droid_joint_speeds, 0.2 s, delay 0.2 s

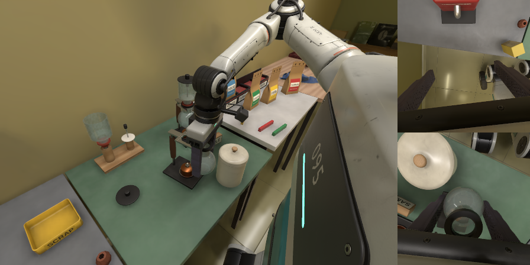R joints 118 50 -126 130 -85 68 75, 343 -206 106, 0 0 -100, 4 100 0, 78. L joints 129 70 -113 112 -73 98 -139, 387 345 245, 0 0 -100, 0 -100 0, 128. Torso joints 214. Base. Camera 203 157 523, 32 -73 -61, -90 -43 4

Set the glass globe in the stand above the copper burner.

[0.00, 0.01, 0.00, -0.01, 0.01, 0.00, -0.04, 0.47, 0.00, 0.00, 0.00, 0.00, 0.00, 0.00, 0.00, 0.00, 0.000, 0.000, 0.000, 0.00]
